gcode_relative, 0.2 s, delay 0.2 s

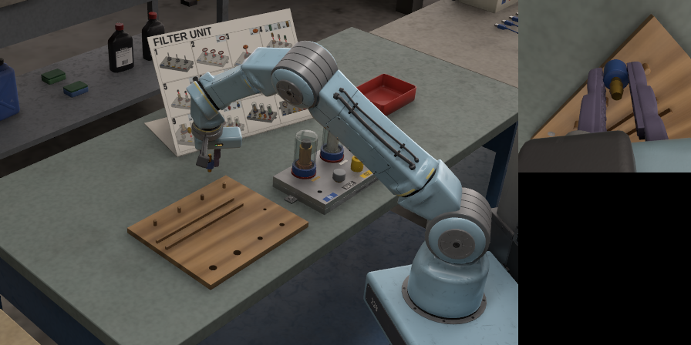R 432 -482 924, -1 -18 -98, -99 12 -1, 18. Base. Camera 802 1040 1918, -26 -80 -55, -96 29 4

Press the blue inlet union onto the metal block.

G91 G1 X-47.9 Y24.0 Z-0.2 A0.0 B0.1 C-4.7 S10.5
